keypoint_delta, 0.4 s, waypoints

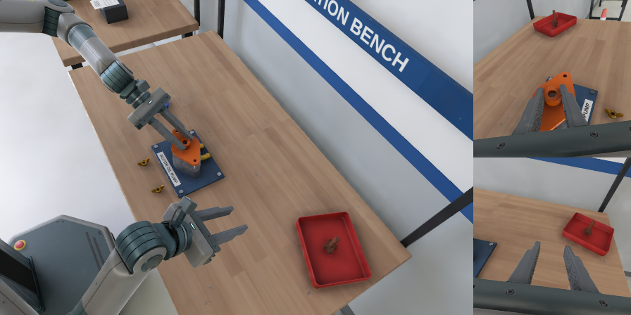R 50 723 323, 67 58 47, 58 0 -82, 46. L -95 802 608, 72 57 -39, -47 0 -88, 31. Camera 910, 6 82 57, 100 -8 0

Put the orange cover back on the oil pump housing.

R501500499498500501499500502 L500510499514500529486500475
